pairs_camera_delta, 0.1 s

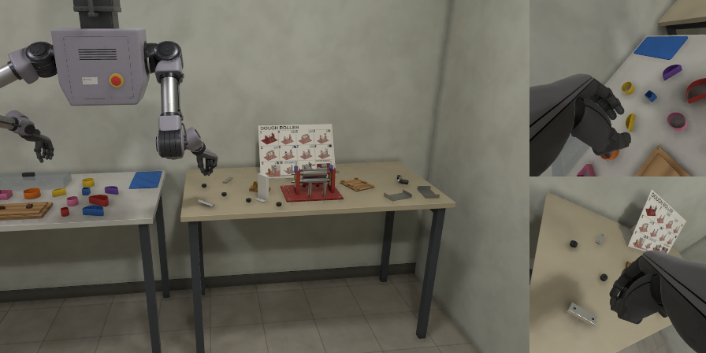R -268 -14 1978, 1 94 35, 50 -31 81, 0, tips 16 44 120, 21 56 124, 5 55 122, -12 43 55, -28 40 51. L -994 -83 1969, 0 94 35, -23 34 -91, 31, tips 15 -24 124, 23 -70 125, 5 -70 125, -13 -70 121, -33 -71 109. Base. Camera 822, 0 -94 -34

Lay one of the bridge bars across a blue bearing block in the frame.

R: position x=-1 y=+0 z=+0 grip=+12 thumb thumb_x=-1 thumb_y=-12 thumb_z=+4 index index_x=+0 index_y=+5 index_z=+2 middle middle_x=+0 middle_y=+5 middle_z=+3 ring ring_x=+0 ring_y=-3 ring_z=+10 little little_x=+1 little_y=-3 little_z=+7 | L: position x=+0 y=+0 z=+0 grip=+1 thumb thumb_x=+0 thumb_y=+0 thumb_z=+0 index index_x=+0 index_y=+0 index_z=+0 middle middle_x=+0 middle_y=+0 middle_z=+0 ring ring_x=+0 ring_y=+0 ring_z=+0 little little_x=+0 little_y=+0 little_z=+0
